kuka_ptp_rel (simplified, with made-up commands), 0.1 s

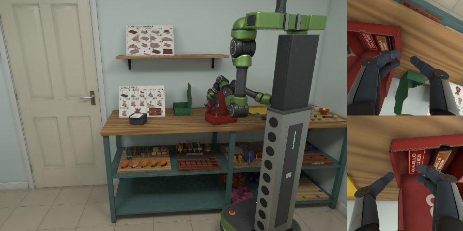R joints -31 2 107 -44 -112 -65, 481 -87 990, 32 3 -95, 4 100 5, 45, tips 0 -32 145, 12 30 147, -12 31 147. L joints -18 -8 126 -37 -102 -83, 462 156 1041, 36 -17 -92, 13 98 -13, 20, tips 0 19 146, 12 -18 146, -12 -17 146. Torso joints 762. Base. Camera -1032 1237 1542, 85 -43 -30, -45 -89 -1

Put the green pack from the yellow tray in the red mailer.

R: PTP_REL {A1 2.99, A2 -1.62, A3 1.77, A4 -0.07, A5 1.44, A6 -2.14}
R: GRIP(46.9)
R: SET_thumb({thumb_x 0.0, thumb_y -2.8, thumb_z 0.0})
R: SET_index({index_x 0.0, index_y 1.9, index_z 0.0})
R: SET_middle({middle_x 0.0, middle_y 1.9, middle_z 0.0})
